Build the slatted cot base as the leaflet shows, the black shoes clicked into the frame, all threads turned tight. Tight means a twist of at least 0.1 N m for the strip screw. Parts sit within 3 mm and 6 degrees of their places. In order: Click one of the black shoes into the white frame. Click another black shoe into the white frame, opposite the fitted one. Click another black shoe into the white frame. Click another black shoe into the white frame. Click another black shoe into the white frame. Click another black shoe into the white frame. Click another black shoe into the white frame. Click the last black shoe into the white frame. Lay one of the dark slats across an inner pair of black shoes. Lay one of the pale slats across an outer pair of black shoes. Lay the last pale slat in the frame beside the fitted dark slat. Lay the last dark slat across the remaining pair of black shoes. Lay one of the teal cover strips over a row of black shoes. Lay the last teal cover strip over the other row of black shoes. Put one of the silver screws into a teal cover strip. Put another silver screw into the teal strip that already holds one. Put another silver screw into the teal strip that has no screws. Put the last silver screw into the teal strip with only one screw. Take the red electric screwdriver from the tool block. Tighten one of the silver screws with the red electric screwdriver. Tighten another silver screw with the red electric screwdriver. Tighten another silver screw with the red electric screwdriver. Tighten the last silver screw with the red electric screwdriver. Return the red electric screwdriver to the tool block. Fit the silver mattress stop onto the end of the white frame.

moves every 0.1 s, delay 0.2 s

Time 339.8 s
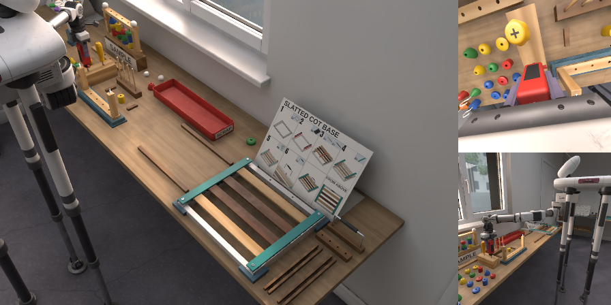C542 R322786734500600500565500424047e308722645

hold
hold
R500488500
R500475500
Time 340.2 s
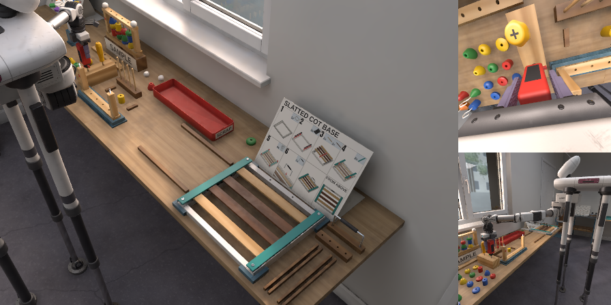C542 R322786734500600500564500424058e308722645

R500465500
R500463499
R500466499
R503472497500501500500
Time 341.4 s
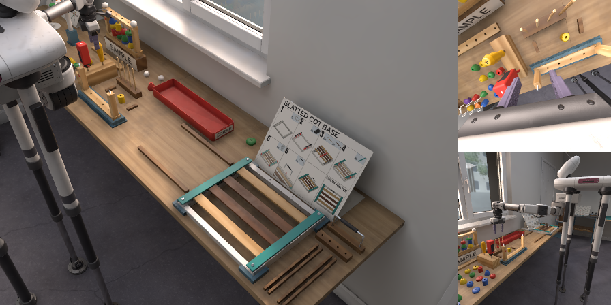C542 R345763714498600502549503413058e298709637

R545509461499511499500
R545509460499510500500
R545509460499510500500
R545509461499510499500
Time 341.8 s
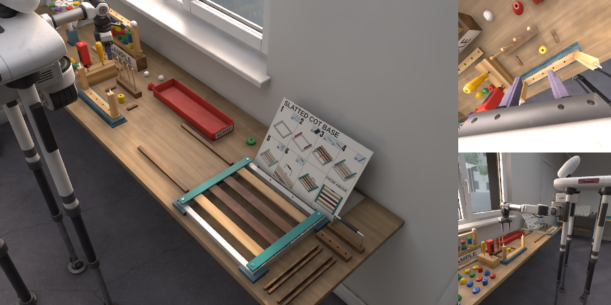C542 R365766697499600502535502406045e297709636

R544509461499510499500
R544509461500510500500e518505513
R544509461500510500500e522507515
R544509461499511500500
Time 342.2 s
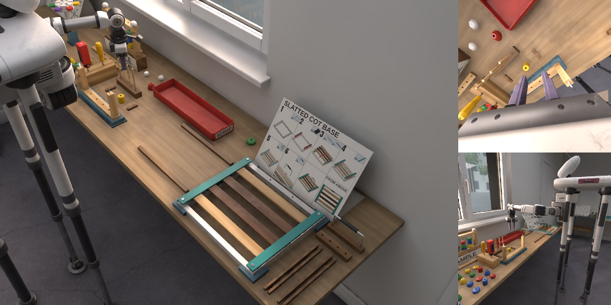C542 R384770680499600502520502402030e302710640

R544509462499511500500
R544508462499510499500
R540507465500509499500
R534506470500508500500
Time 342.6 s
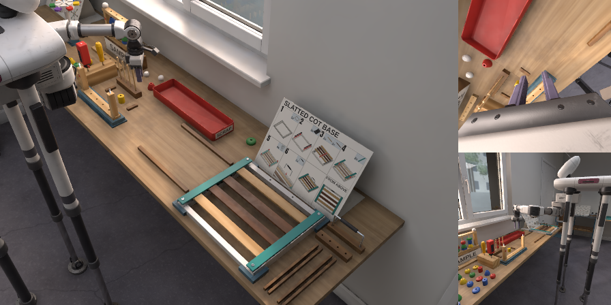C542 R406774661499600501502501400030e317712649

R525505478500506500500
R516504485
R508502493499501499500
R502500498
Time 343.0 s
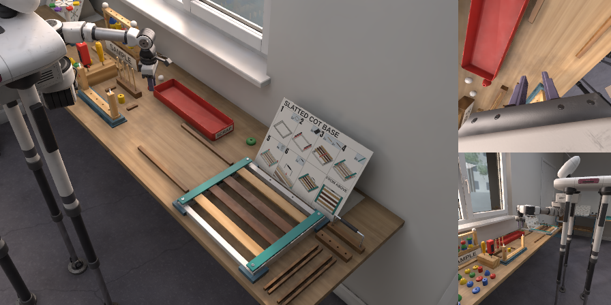C542 R417776652499600502494502400030e327713653

hold
hold
hold
B500498500
B501494500
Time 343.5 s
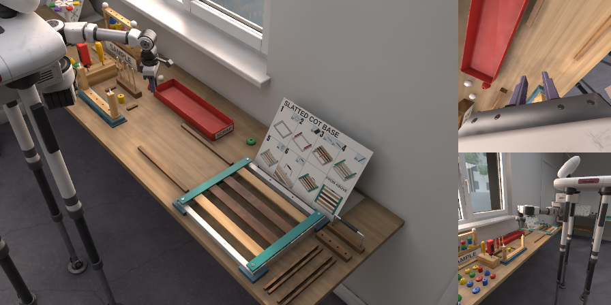C542 R418776650500600501493501400030e328713653

B501490500
B502486500
B502483500
B502479500
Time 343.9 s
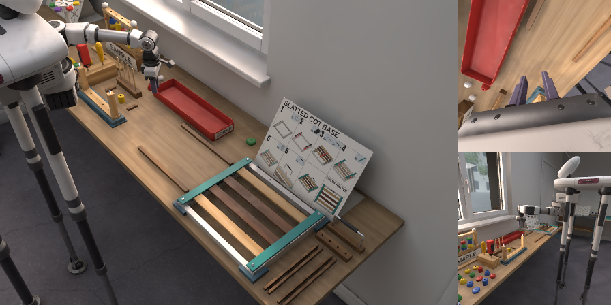C542 R420777648500600501493501400030e330713652

B503476500
B504472500
B504469500
B504467500
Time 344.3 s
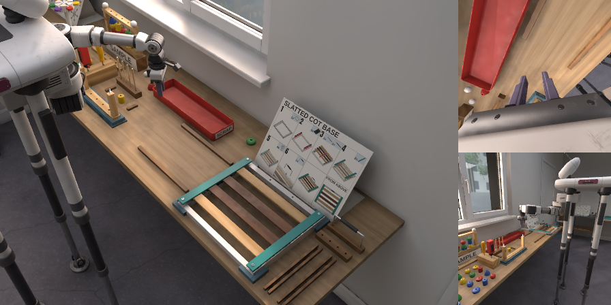C542 R429776641500600501493501400030e339713644

B504465500
B504462500
B505460501
B505459501
